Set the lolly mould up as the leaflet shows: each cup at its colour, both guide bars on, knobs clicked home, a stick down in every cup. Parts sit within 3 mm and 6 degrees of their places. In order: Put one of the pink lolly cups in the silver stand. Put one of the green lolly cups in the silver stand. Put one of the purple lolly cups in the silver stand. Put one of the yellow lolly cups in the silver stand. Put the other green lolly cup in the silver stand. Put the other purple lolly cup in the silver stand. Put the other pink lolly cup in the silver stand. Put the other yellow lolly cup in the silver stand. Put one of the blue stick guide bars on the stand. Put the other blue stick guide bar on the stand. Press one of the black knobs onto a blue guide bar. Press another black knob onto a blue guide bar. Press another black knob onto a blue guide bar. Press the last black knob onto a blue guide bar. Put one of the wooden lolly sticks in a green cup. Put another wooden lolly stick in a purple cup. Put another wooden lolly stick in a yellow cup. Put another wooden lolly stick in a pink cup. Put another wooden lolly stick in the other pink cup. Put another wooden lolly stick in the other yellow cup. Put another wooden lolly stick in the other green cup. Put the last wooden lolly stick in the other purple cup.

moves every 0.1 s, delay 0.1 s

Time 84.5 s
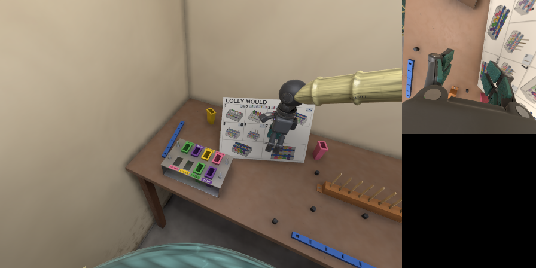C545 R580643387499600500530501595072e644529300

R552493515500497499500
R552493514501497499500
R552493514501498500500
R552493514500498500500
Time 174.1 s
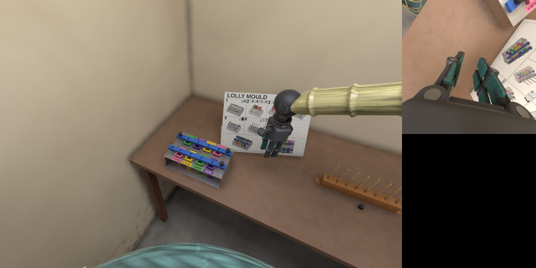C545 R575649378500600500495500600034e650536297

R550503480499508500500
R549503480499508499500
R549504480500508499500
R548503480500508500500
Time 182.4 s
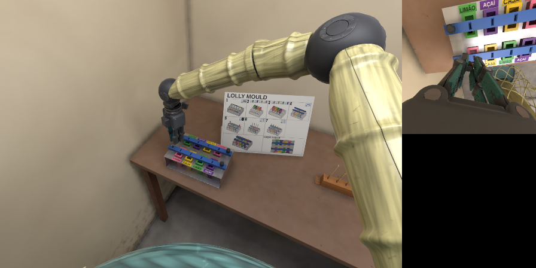C545 R472651399501600500561499421013e560535342

R489512503500503501500
R495510501
R498507500
hold
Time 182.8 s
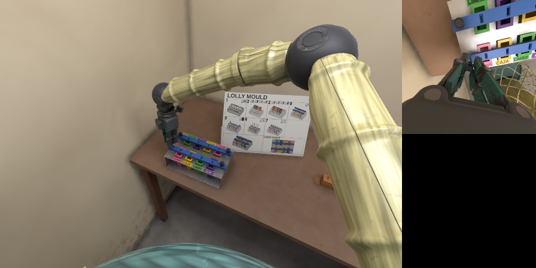C545 R468656400500600500558500418013e556539343

R500501500
hold
hold
R501501500
R502503500
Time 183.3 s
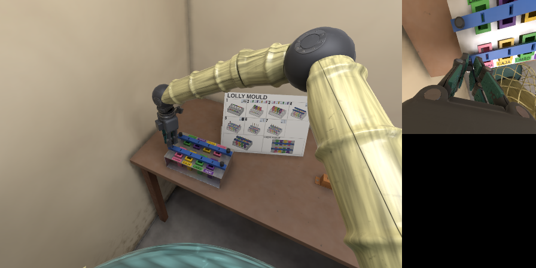C545 R468656400500600500558500418013e556540343

R502506500
R501508500
R500508500
R499508500
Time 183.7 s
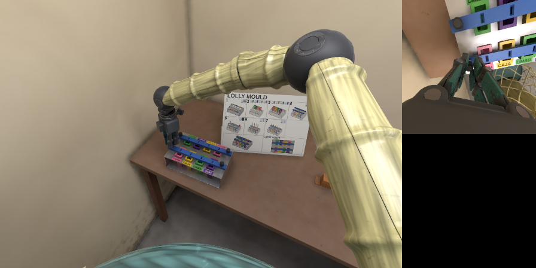C545 R468659400500600500558500418013e556541343

R500509500
R500509500
R501509500
R501512500
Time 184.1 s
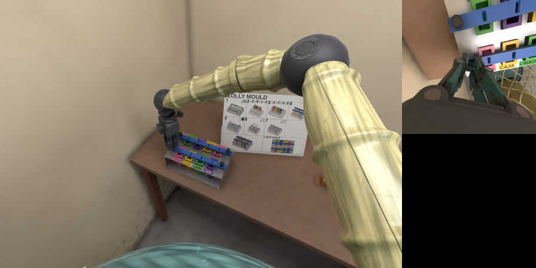C545 R468662400500600500558500418013e556543344

hold
hold
R501507500
R501502500500500499500
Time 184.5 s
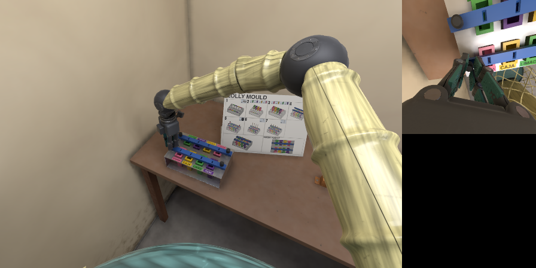C545 R468662401499600500558500418014e556543344

R501498500
R501496500
R501495500
hold
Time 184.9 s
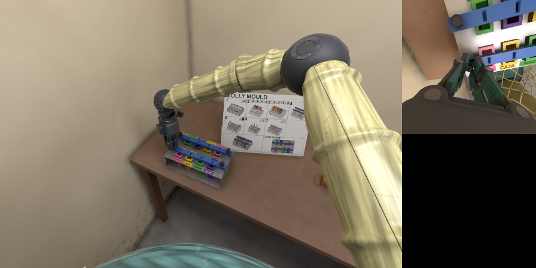C545 R468662400500600500558500418013e556542343

hold
R501495500500500500511
hold
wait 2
R499495500
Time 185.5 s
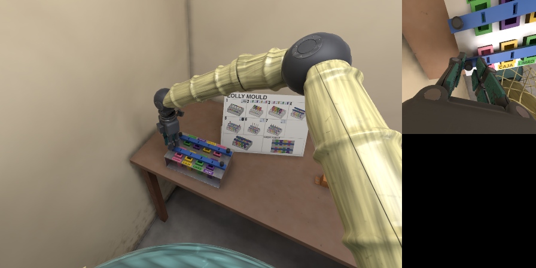C545 R468660400500600500558500418025e556542344

R499483500
R509475498
R524474495500498500500
R538479492500497500500
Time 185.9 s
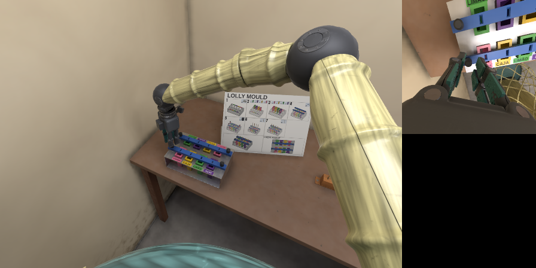C545 R471653400500600500558500419025e562535341

R547487491500496500500
R551493490500496500500
R552497489499496500500
R554498489499496499500
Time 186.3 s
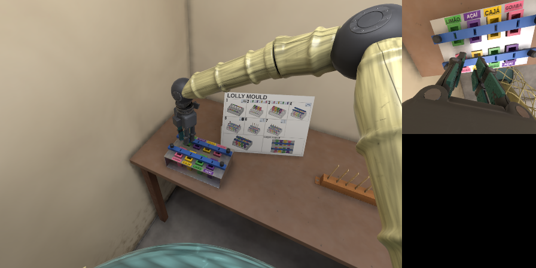C545 R492648395500600501563501422025e581528336

R554499489500496499500
R553499489500495500500
R552499490499495500500
R553499490499496499497
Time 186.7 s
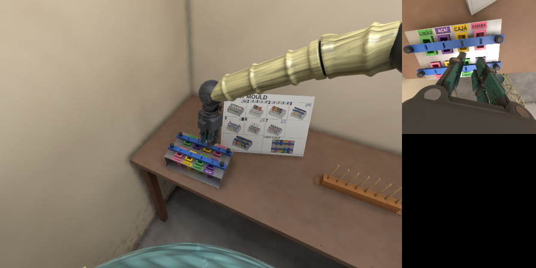C545 R512647391500600501567501426025e596526331

R553500490499496499500
R552500489500496500500
R553500489500496500500
R553499489500496499500
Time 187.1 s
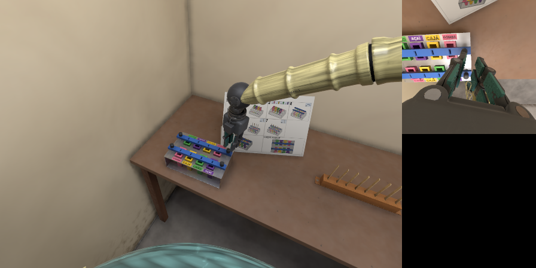C545 R539647386500600501573501431022e619524319

R552499490499495499500
R552499489499495500500
R553499489500496500500
R553500489500496499500
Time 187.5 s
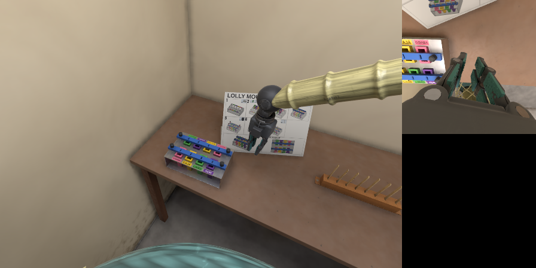C545 R559647382500600500577500436022e632524309

R552500489500496499500
R552499490500496499500
R552499490500496500500
R552499490500496500500
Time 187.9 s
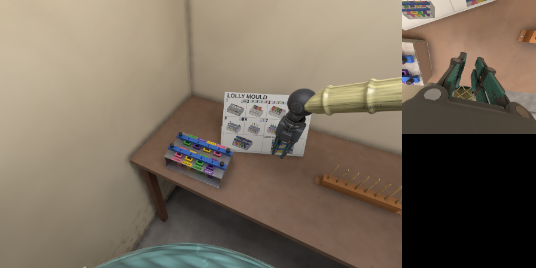C545 R586646377500600501581500442022e650526292

R553500489499496499500
R552500489499495499500
R552500490500495499500
R552501489500496499500
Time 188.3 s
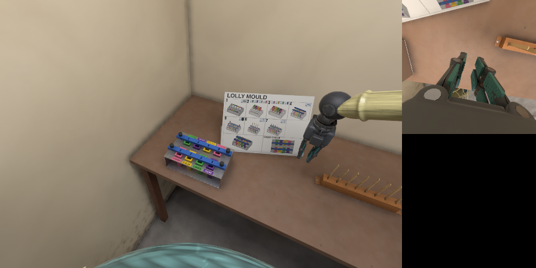C545 R609646372500600500585500448022e661529278

R551501489500496500500
R547503491500496500500
R541505492500497499500
R533507493500498499500
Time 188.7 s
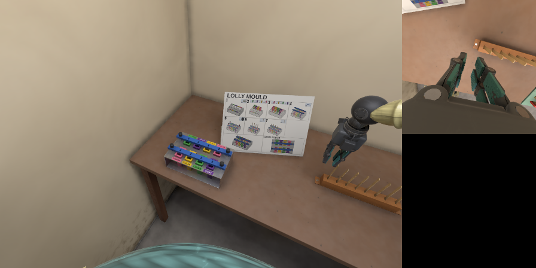C545 R629647368499600500588501452022e667533268

R525509495500498499500
R516511496
R508510499
R503506500
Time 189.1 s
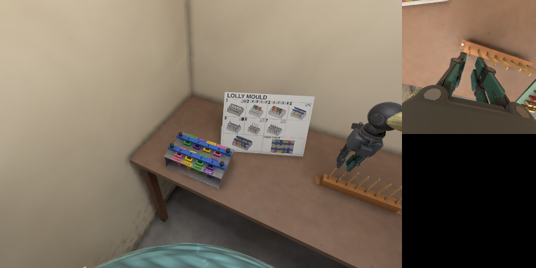C545 R640651366500600500589500455022e670536263

hold
hold
hold
hold
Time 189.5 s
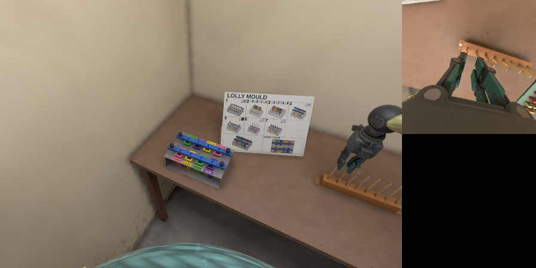C545 R641653366500600500589500455022e670537264

hold
R495506504500500500495
R492513507500500500494
R494516506
R498516502
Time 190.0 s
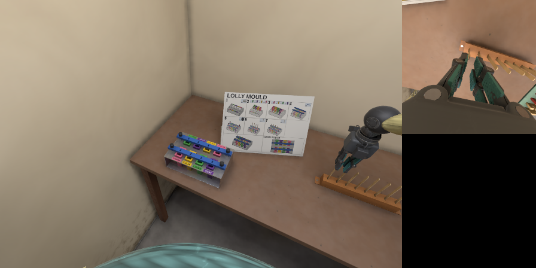C545 R640655367500600500589500455016e669538267

R500514500
R499512500
R499508500
hold
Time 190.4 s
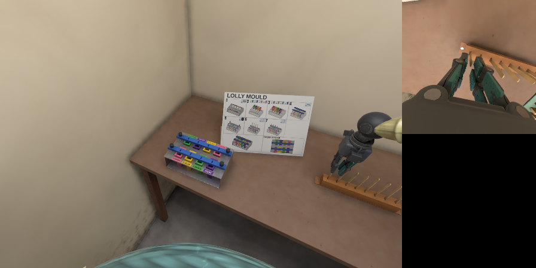C545 R639662368500600500589500455016e669541270

hold
R499498500500500500484
R499499500
hold
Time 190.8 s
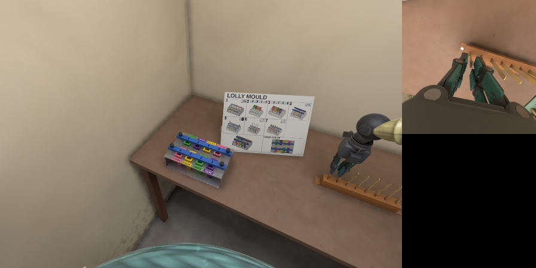C545 R639663368500600500589500455012e669541270

hold
hold
hold
R499493500
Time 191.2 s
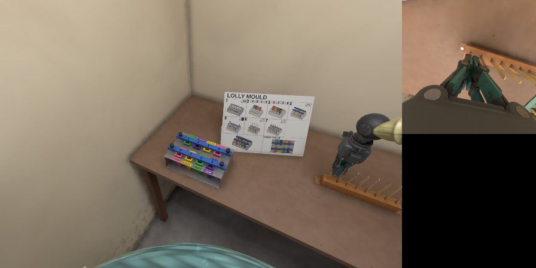C545 R639663368500600500589500455001e669541270

R499486500
R499477500
R499471501
R497470502
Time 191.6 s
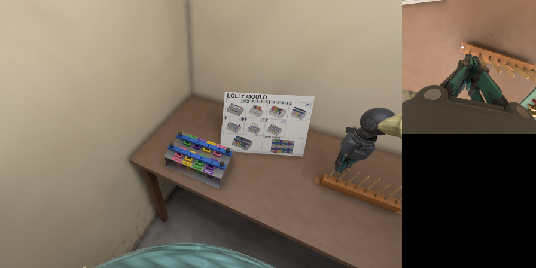C545 R639654368500600500589500455001e669537267

R492473502
R477475506
R461478510
R451482514
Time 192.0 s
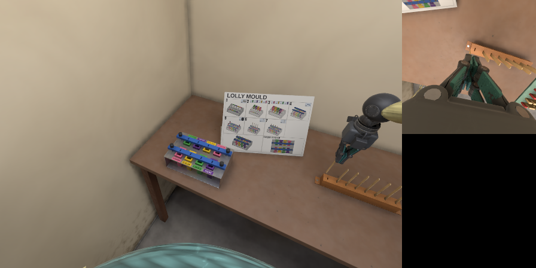C545 R629643371500600500589500455001e665530269

R448487515500499500500e483490526
R448490514
R449491514
R447491515
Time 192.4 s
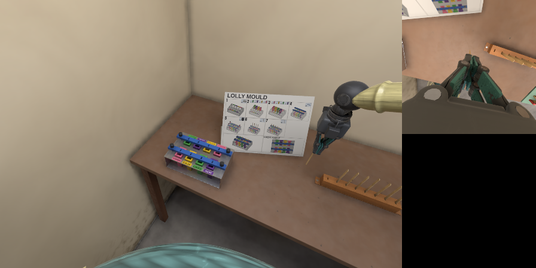C545 R610638376501600500590499455001e659527278

R446491515
R447491514
R448491514501499500500
R448492514
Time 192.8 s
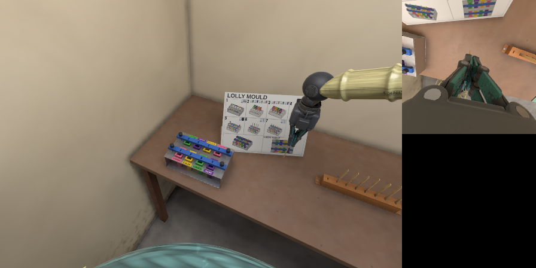C545 R584634383501600501590499456001e644521295

R447492514
R447492514
R448492515
R448492514
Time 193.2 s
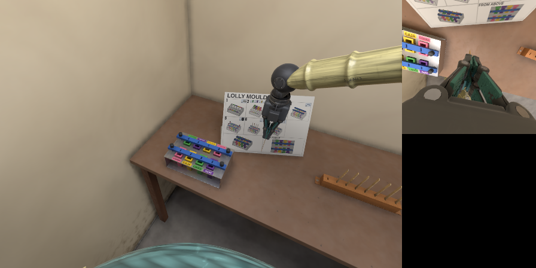C545 R561631389501600501590499456001e630518307

R448492514501499500500
R447492514
R447492515
R448494514
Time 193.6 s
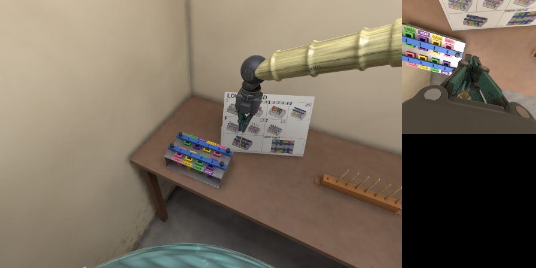C545 R537627396502600501590499457001e613517318

R448496514
R448498514
R447499514
R449501514501499500500
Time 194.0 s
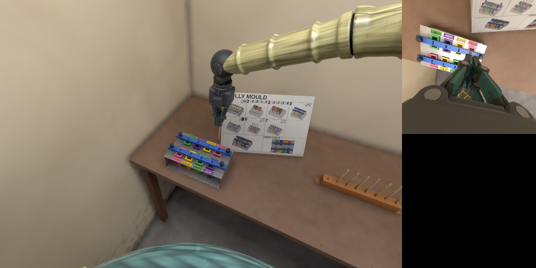C545 R517626401502600501590499457001e600518326

R452502514
R457503512
R462504510
R467506509
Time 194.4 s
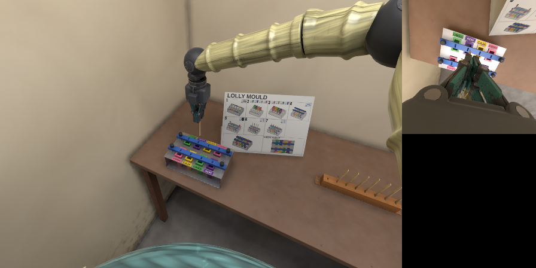C545 R495627408502600501591499458001e579523335

R473508508
R480511505
R487511503
R494509502
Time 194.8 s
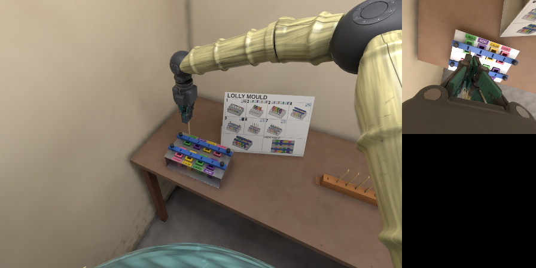C545 R485632410502600502591499458001e570528338

R498507500
R500504500
hold
hold
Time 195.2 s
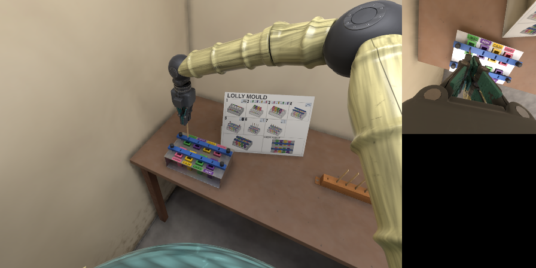C545 R485634410502600502591499458001e570529339

R501501500502500499500
R502503500503500499500
R501506500
R501509500
